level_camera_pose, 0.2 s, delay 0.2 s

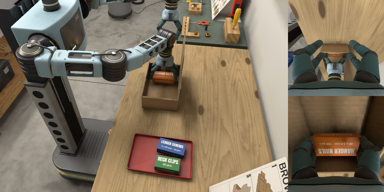R 85 784 874, 0 100 0, -99 0 15, 107, tips 19 -61 132, 19 62 132, -19 62 131, -19 -61 132. L 115 655 1039, -4 98 -21, 99 0 -15, 63, tips 19 40 131, 19 -40 131, -19 -40 131, -19 40 131. Base. Camera 1675, -1 73 69, 100 2 0
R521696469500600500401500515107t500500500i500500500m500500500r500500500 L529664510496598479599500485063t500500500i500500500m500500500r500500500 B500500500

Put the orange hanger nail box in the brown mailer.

R521700469500600500401500515112t500497500i500503500m500504500r500497500 L529664510496598479599500485064
